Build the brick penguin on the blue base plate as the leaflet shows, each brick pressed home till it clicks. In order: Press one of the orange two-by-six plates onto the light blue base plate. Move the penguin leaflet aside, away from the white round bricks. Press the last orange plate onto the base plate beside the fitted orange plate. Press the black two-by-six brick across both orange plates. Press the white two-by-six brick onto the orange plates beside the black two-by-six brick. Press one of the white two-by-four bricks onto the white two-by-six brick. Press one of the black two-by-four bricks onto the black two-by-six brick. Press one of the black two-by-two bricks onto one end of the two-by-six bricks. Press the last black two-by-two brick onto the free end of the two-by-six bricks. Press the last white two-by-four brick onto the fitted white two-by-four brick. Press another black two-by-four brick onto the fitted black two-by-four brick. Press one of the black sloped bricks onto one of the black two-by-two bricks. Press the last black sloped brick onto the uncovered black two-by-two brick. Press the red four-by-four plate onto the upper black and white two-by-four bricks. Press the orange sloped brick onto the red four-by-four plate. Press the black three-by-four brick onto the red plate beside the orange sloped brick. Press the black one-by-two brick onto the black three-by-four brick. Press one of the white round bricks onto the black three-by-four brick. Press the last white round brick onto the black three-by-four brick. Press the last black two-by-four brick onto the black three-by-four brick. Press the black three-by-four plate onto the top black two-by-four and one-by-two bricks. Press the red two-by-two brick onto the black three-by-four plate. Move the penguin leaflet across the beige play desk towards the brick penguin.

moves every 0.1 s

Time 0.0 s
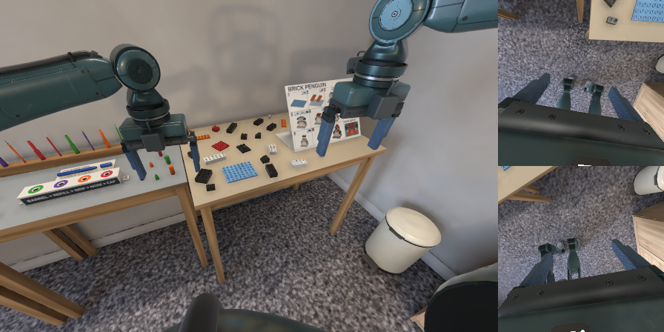C538 R553552332500600499598500520110e606488279 L457568333499600500598501520110e401523284 E488538

hold
R500497500 L500497500
R500491500e500491500 L500491500e500491500
R500483500e500482500 L500483500e500482500
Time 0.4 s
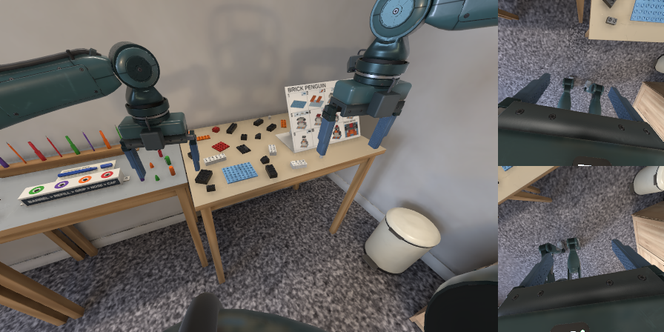C538 R553552332500600499598500520110e606489279 L457568332499600500598501520110e401524284 E488538

R500476500e500477500 L500476500e500477500
R500473500e499477499 L500473500e501476500
R500476500e500478499 L500476500e501478500
R500479500e500479500 L500479500e500479500
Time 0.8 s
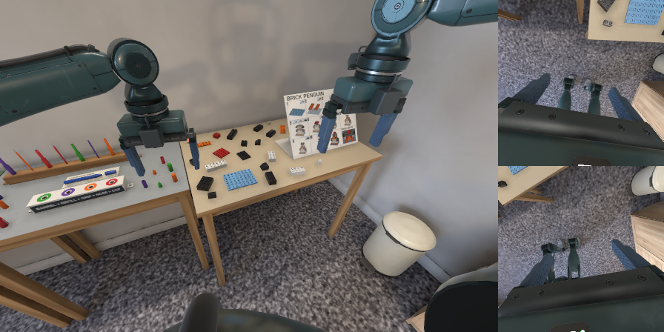C538 R553550332500600500598500520110e606489279 L457567333499600501598501520110e401523284 E488538

R500480500e500479501 L500481500e500480500
R500482500e500479501 L500482500e500480500
R500489500e501484501 L500489500e499485500
hold
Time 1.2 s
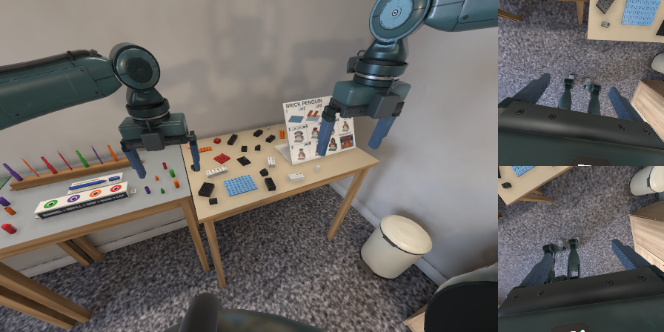C538 R553552332500600500598500520110e606489279 L457568333499600501598501520110e401523285 E488538

hold
hold
hold
hold
hold
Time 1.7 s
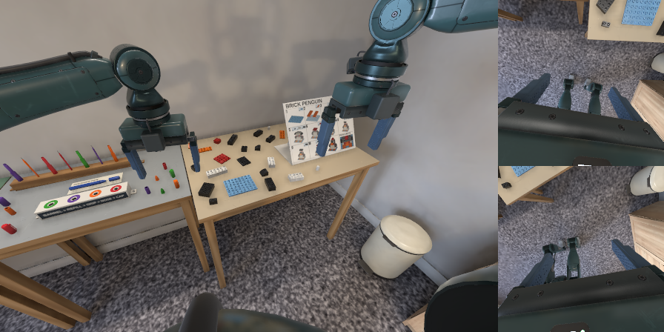C538 R553552332500600499598500520110e606488279 L457568333499600501598501520110e401523285 E488538

R501499500
R504498500500502500500
R508498500501503501500
R511498500501504502500
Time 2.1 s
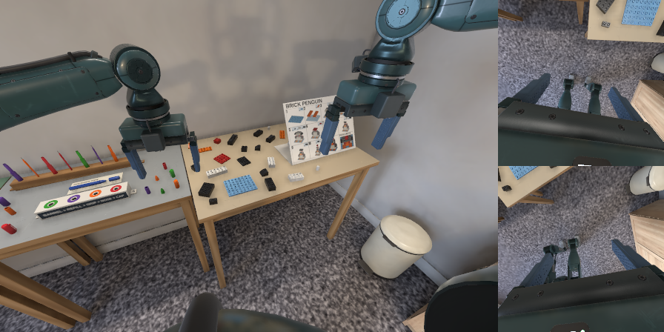C538 R555552332500600500598500518110e608489278 L457568333499600500598501520110e401523284 E488538

R513497500501505502500e508502489
R516496499501507502500e509501487
R518496498502508502500e512504485
R520497498502508503500e514507484
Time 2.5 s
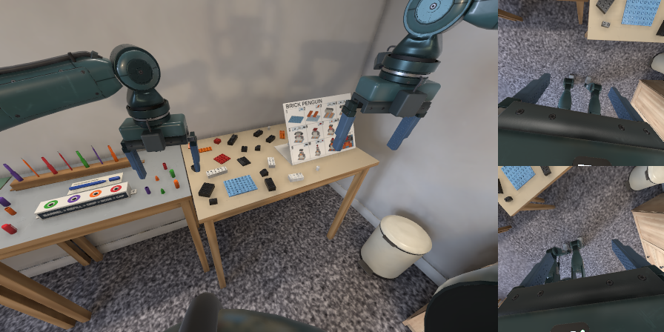C538 R563550331496600503600504507110e612491273 L457569333499600501598501520110e401523285 E488538

R521498497501509504500e515510483
R522499497501510505500e516512482
R522501495501510506500e517515482
R521503494500510507500e518517482
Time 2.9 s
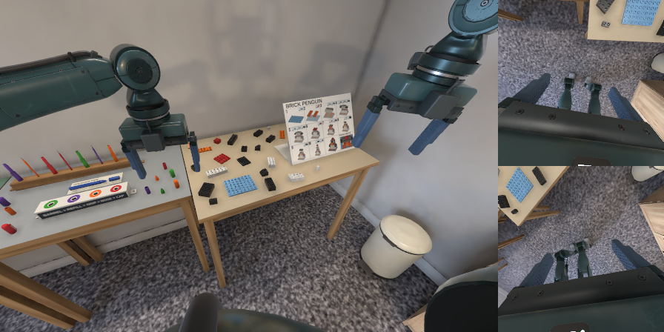C538 R572550329488599505599513493110e619496265 L457568333499600500598501520110e401523284 E488538

R518505494500509507500e517520483
R516507494500509508500e517523484
R513508493499508509500
R509510494498507510500
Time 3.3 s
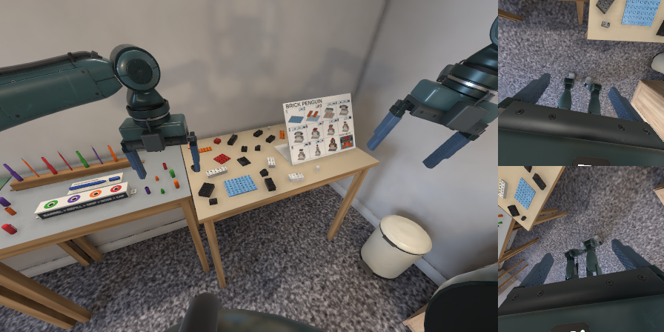C538 R578553327476597507595525481110e627506258 L457569333499600501598501520110e401523285 E488538

R504513495498506510500e514531493
R499514496498505510500e512532496 L500500500
R493514496498503510500e510534500
R488514496497501510500e508534504
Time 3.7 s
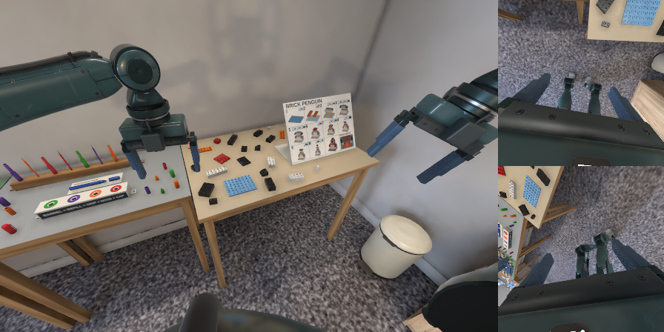C538 R576559325462592506589539474110e632519256 L457568333499600500598501520110e401523285 E488538

R483513498497499510500e505532510
R478512499497498509500e503531514
R474511499497496508500e501530519
R470508499497494506500e497527523
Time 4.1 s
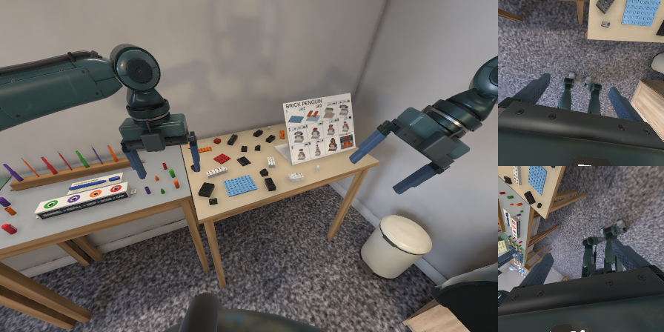C538 R568563324451587501584548475110e633533262 L457568333499600501598501520110e401523285 E488538

R467506499498493505500e495523526
R466504498498492504500e492518527 Le500500499
R465502497498491502500e491513530
R465500496499490500500e488506531 Le500500500
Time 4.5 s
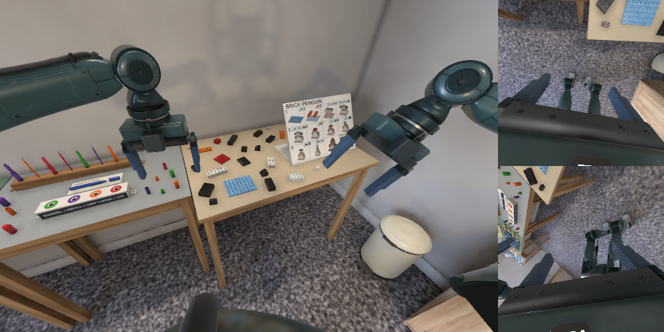C538 R554565324447584492584552483110e630541273 L457569333499600501598501520110e401523284 E488538

R466500495500490498500e487501531
R469498494501490496500e485496530 Le501500500
R472498493502490495500e485492529
R474497493502491494500e484488527 Le500500500
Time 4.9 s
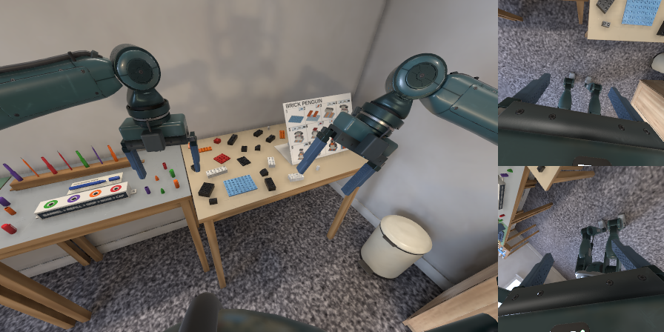C538 R539565321454588485589546499110e624540286 L457568333499600500598501520110e401523284 E488538

R477497493503491492500e484484524
R481498494504492491500e483482522
R484499494504493491500e484479518
R488498495504495490500e483477516
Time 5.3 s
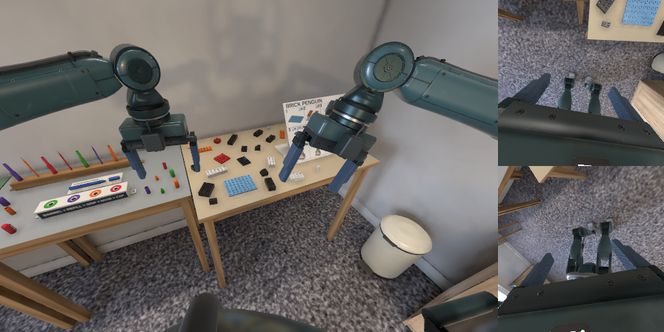C538 R532564318466593485593535510110e617532296 L457568332499600500598501520110e401523284 E488538

R491498496504495490500e486476512
R494499497505496490500e486476509
R496499498505497490500e487477507
R498498499505498491500e487478505
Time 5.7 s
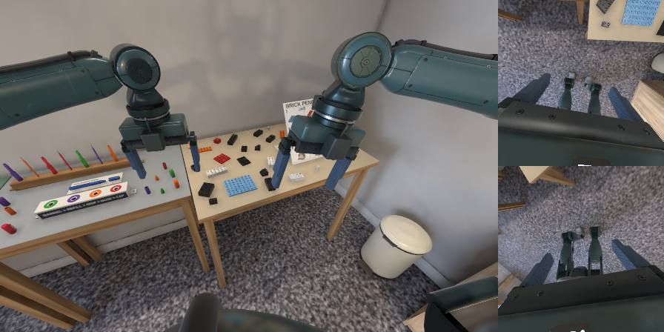C538 R529563317483598491597518518110e610522301 L457568333499600500598501520110e401523284 E488538

R499498499504498492500e489479503
R501498500504499492500
R501498500504499493500e491483501
R501499501504499494500
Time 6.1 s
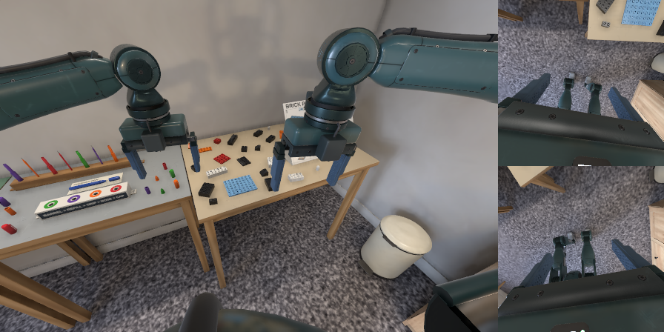C538 R529563317493600496598507520110e606514302 L457568333499600500598501520110e401523284 E488538

R502498501503500495500e494486498
R502499501502500496500
R501499501502500497500
hold
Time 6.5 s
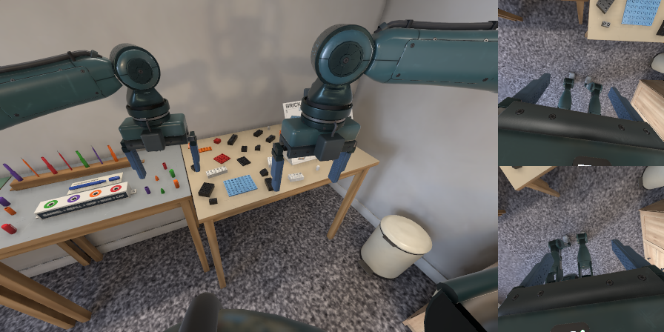C538 R530562317500600500598500521110e604510301 L457568333499600500598501520110e401523284 E488538

hold
hold
B502498501
B506494502
R501500500 B511490504
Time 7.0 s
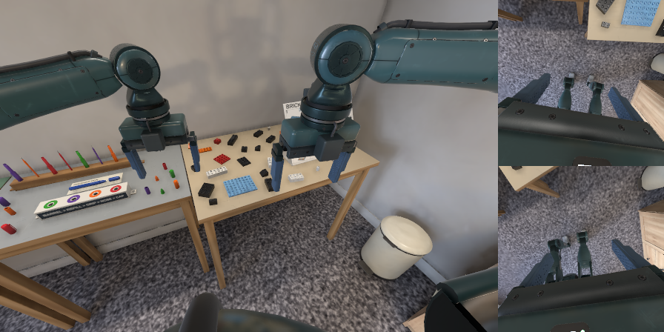C538 R530562317500600500598500521110e604510302 L457568333499600501598500520110e401523285 E488538

B515486505
B519482507
B523478508
B526475509
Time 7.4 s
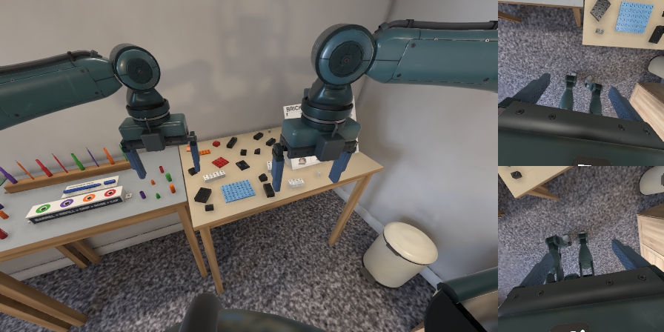C538 R530562317500600500598500520110e604510302 L457568333499600501598501520110e401523285 E488538

B529472511
B532469512
B535467513
B538465513
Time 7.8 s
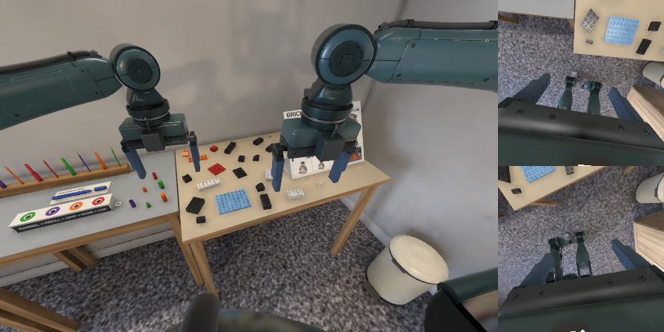C538 R530562317500600500598500521110e605510304 L457568333499600501598501520110e402523286 E488538

B539463514
B540462514
B541462515
B541462515
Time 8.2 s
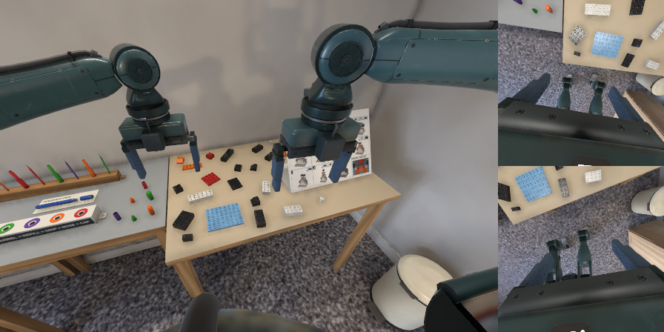C538 R530562317500600500598500521110e603510301 L457568333499600501598501520110e401523285 E488538

B541462515
B540462514
R500500500 B538463513
B536465513
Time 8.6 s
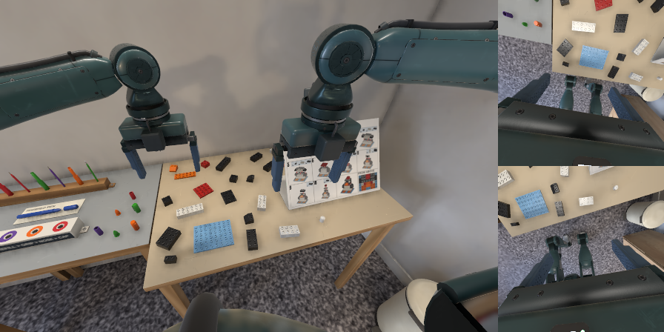C538 R530562317500600500598500521110e603510301 L457568332499600500598501520110e401523284 E488538

B535467513
B533470512
B529473510
B526475509
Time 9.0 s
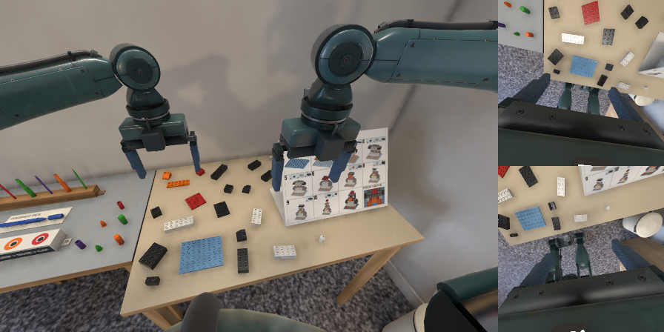C538 R530562317500600500598500521110e604510303 L457568332499600500598501520110e401523285 E488538

B522478508
B518482507
B514487505
B510491504
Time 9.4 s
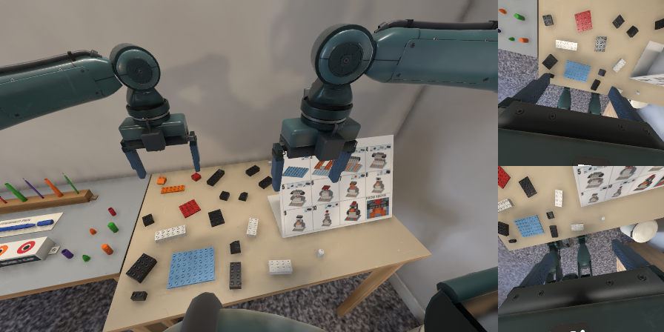C538 R530562317500600500598500521110e603510301 L457568332499600500598501520110e401523284 E488538

B506494502
B505498501
B514500500
B530500500
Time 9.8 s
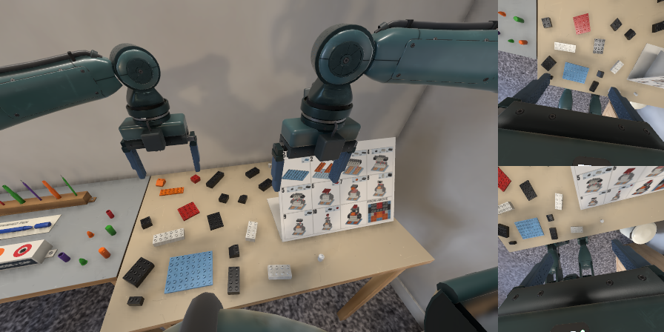C538 R530562317500600500598500521110e603510302 L457568333499600501598501520110e400523285 E488538

B544500500
B550500500
B547500500
B536500500
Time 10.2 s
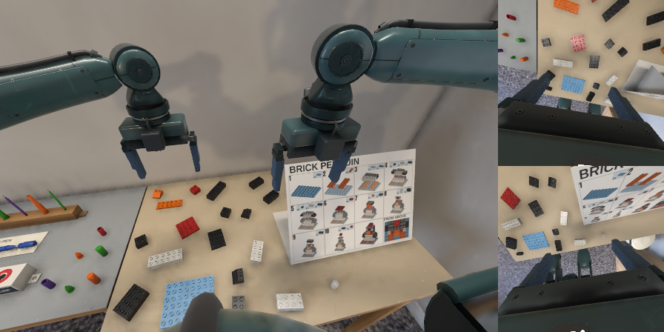C538 R530562317500600500598500520110e604510301 L457568332499600500598501520110e401523284 E488538

B518500500
hold
hold
hold
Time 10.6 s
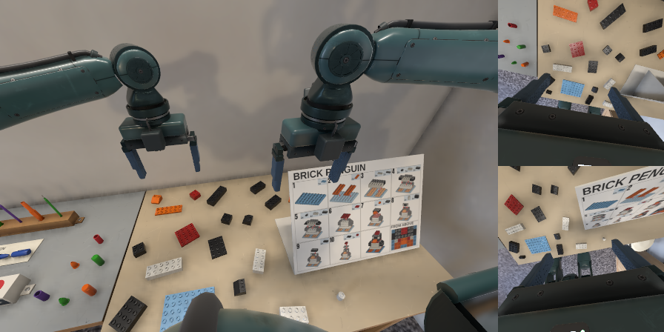C538 R530562317500600500598500521110e604510301 L457568333499600500598501520110e401523284 E488538

hold
hold
hold
hold
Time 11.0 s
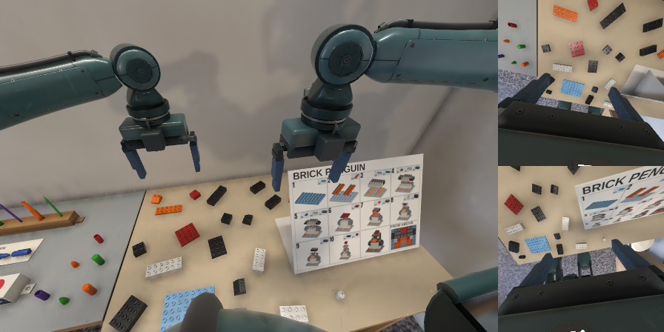C538 R530562317500600500598500521110e604510301 L457568333499600501598501520110e401523285 E488538

E512507
E537520
E565535
E580543
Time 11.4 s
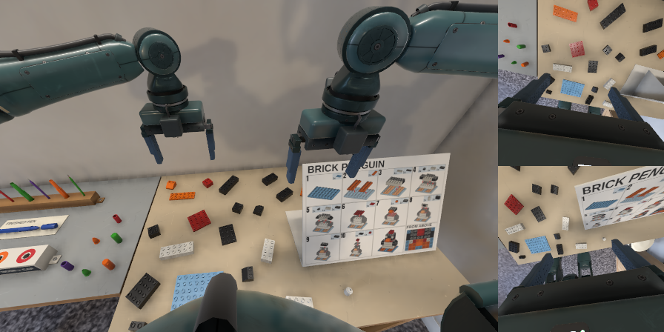C542 R540561314500600500600500509110e611508290 L469567338499600501600501508110e408522297 E495542

E572539
E547525
hold
hold
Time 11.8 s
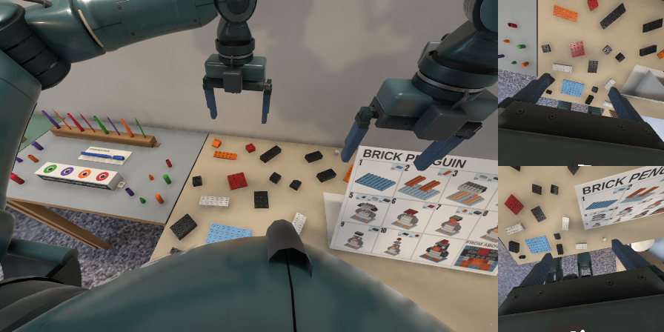C549 R559558304500600500599500485110e622506264 L496565345499600501599501484110e426519319 E509549

hold
hold
hold
hold
L496510510
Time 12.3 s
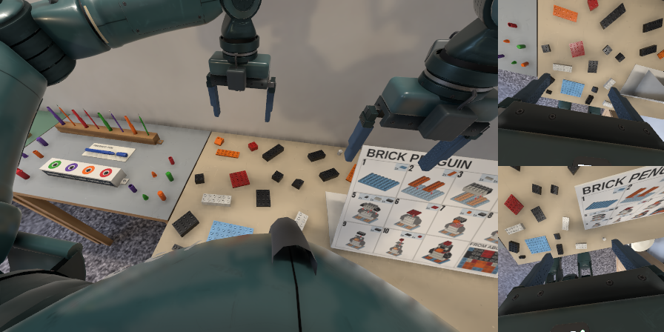C550 R560558304500600500599500483110e623506262 L498565345500600501598501483110e428519321 E510550

L491522521501500500500
L487536529502501500500
L485545531503502499500
L485549532503502499500
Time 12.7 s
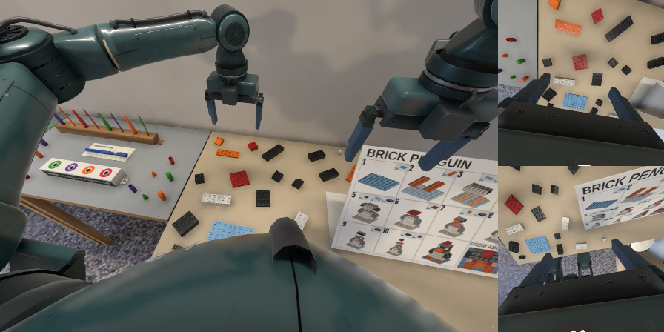C550 R560558304500600500599500483110e623506262 L493578355500600503598501481110e426526321 E510550

L485549532503501498500e496523501
L486550532504501499500e498521500
L485549532505502499500e500521500
L486550532505503499500e504524501
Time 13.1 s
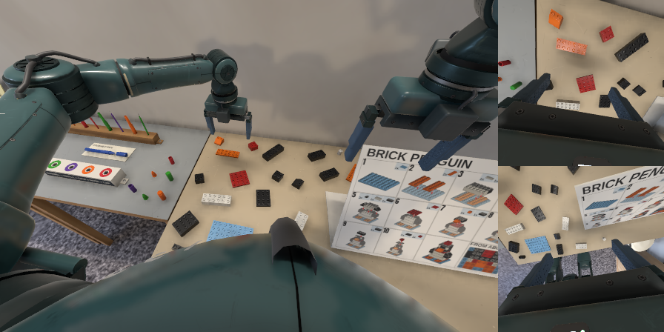C550 R560558304500600500599500483110e623506262 L486601371502600508598500478110e425536322 E510550

L486549532504502499500e508525501
L487550530503502499500e511526500
L488549528503501499500e515525500
L490543522503500500500
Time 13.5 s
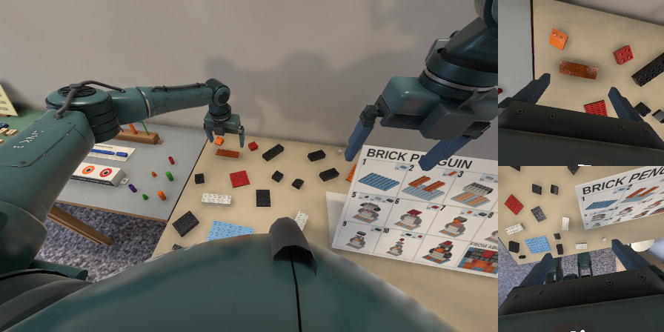C550 R560558304500600500599500483110e623506262 L480623383503599512597500476110e430547322 E510550

L494533515502500500500
L498518507
hold
hold
hold
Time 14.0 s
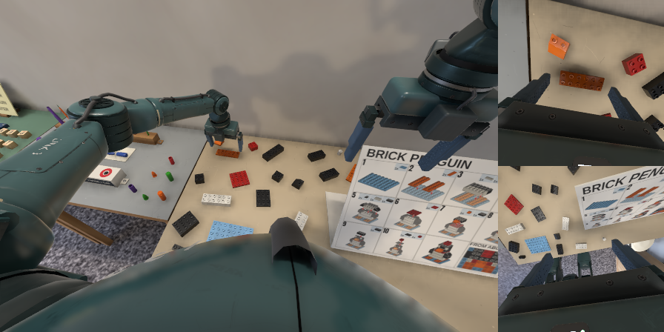C550 R560558304500600500599500483110e623506262 L479629386503599513597500476110e434552322 E510550

L501505499500498500500
L503512498500496500500
L503517498
L501517499
